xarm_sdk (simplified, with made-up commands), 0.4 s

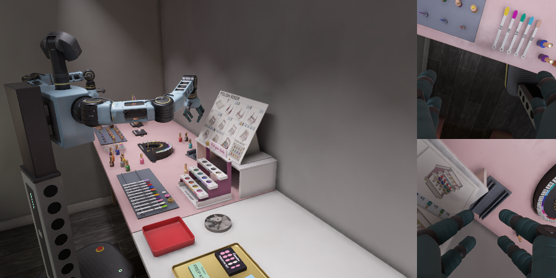R 626 -224 1032, 27 17 -95, -52 85 0, 28, tips 18 -22 131, 19 22 131, -19 22 131, -19 -21 131. L 352 417 1019, 0 0 -100, 0 -100 0, 112, tips 19 66 131, 19 -66 131, -19 -66 131, -19 66 131. Base. Camera -415 -1370 1458, 67 67 -33, 70 -71 -1
right.set_servo_cartesian([625.7, -224.0, 1032.0, 179.9, 18.7, -148.8])
right.set_gripper_position(211)
right.move_thumb(18.3, -21.9, 131.4)
right.move_index(18.6, 22.0, 131.2)
right.move_middle(-18.6, 21.5, 131.1)
right.move_ring(-18.6, -21.4, 130.9)
left.set_servo_cartesian([352.3, 417.2, 1019.4, -179.8, -0.1, 0.0])
left.set_gripper_position(850)
left.move_thumb(18.6, 66.1, 131.0)
left.move_index(18.6, -66.1, 131.0)
left.move_middle(-18.6, -66.1, 131.0)
left.move_ring(-18.6, 66.1, 131.0)
base.move(0.0, 0.0, 0.0)

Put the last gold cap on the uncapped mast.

right.set_servo_cartesian([630.2, -219.9, 1030.2, 179.8, 18.6, -148.8])
right.set_gripper_position(208)
right.move_thumb(18.2, -21.8, 131.4)
right.move_index(18.6, 22.1, 131.1)
right.move_middle(-18.6, 21.4, 131.2)
right.move_ring(-18.6, -20.9, 131.0)
left.set_servo_cartesian([356.4, 420.7, 1016.3, -180.0, 0.2, 0.0])
base.move(65.1, 56.3, 2.8)
